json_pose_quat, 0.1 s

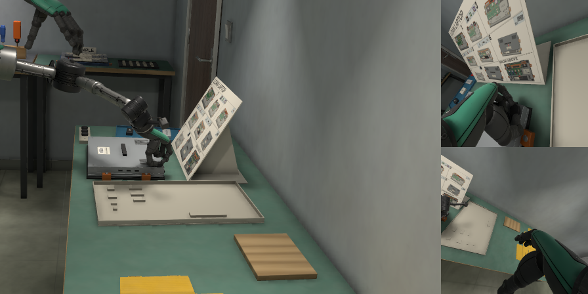R 438 -196 443, 0 0 -100, 100 0 0, 96, tips 15 -12 123, 21 106 124, 4 106 125, -13 107 122, -28 104 102. L 640 222 40, 0 1 -100, -54 -84 0, 9, tips 18 -29 106, 18 -64 108, 7 -44 69, -10 -40 61, -21 -39 55. Base. Camera 907 -1663 658, -4 96 -27, 99 6 8
{"right": {"position": [0.438, -0.196, 0.443], "rotation": [0.000, 0.707, 0.707, 0.000], "gripper": 0.096, "thumb": [0.015, -0.012, 0.123], "index": [0.021, 0.106, 0.124], "middle": [0.004, 0.106, 0.125], "ring": [-0.013, 0.107, 0.122], "little": [-0.028, 0.104, 0.102]}, "left": {"position": [0.640, 0.222, 0.040], "rotation": [0.003, -0.960, 0.279, 0.002], "gripper": 0.009, "thumb": [0.018, -0.029, 0.106], "index": [0.018, -0.064, 0.108], "middle": [0.007, -0.044, 0.069], "ring": [-0.010, -0.040, 0.061], "little": [-0.021, -0.039, 0.055]}, "base": [0.000, 0.000, 0.000]}

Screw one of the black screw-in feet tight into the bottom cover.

{"left": {"position": [0.642, 0.223, 0.040], "rotation": [0.000, -0.863, 0.505, 0.002], "gripper": 0.000, "thumb": [0.018, -0.040, 0.102], "index": [0.020, -0.053, 0.102], "middle": [0.007, -0.044, 0.067], "ring": [-0.010, -0.040, 0.059], "little": [-0.021, -0.039, 0.054]}}
